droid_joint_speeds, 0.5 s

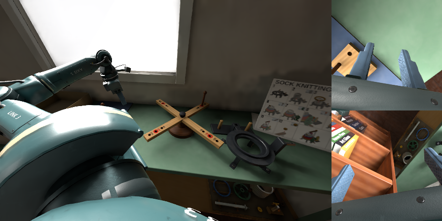R joints -24 139 53 89 -45 104 -142, 398 -257 406, 0 0 -100, 0 100 0, 110. L joints 88 123 -75 105 -81 93 -28, 212 600 184, 19 -3 -98, -20 -98 0, 40. Torso joints 336. Base. Head 52 36. Camera 83 69 480, 50 64 -59, 79 -61 0

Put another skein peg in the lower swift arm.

[0.00, -0.01, 0.00, 0.01, 0.00, -0.01, 0.00, 0.00, 0.06, 0.33, -0.16, -0.23, 0.00, 0.01, -0.67, 0.64, 0.004, 0.000, 0.000, 0.000, 0.00, 0.00]
